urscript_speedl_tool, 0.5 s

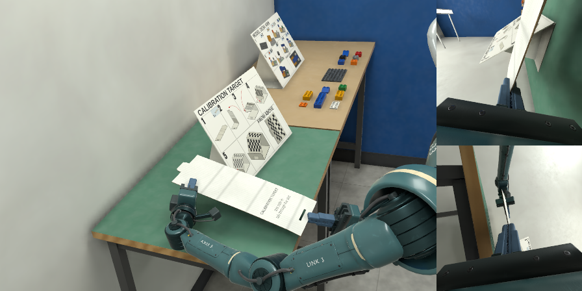R 179 808 998, -96 -29 0, 29 -95 -15, 1. L -149 723 1092, 12 -7 99, -22 97 9, 1. Base. Camera 844, -5 48 87, 99 10 0

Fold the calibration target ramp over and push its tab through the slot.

speedl(in_tool([0.004, -0.014, -0.012, 0.17, 0.02, 0.07]), a=5) # right
rq_move(254) # right
speedl(in_tool([0.017, -0.036, -0.008, 0.17, 0.00, 0.46]), a=5) # left
rq_move(255) # left
set_base([0.000, 0.000, 0.000])
